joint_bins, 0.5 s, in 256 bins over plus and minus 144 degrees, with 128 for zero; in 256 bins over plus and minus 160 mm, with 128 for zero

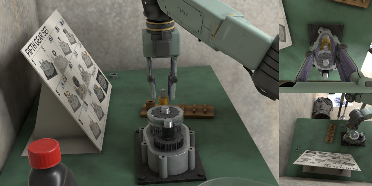R joints -82 109 68 109 64 103 27, 613 158 131, 0 0 -100, -88 -48 0, 28. Torso joints 568. Base. Camera 218 1015 527, 43 -81 -39, -89 -45 -5

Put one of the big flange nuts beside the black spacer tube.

129 131 125 124 125 131 129 60 128 128 128 128
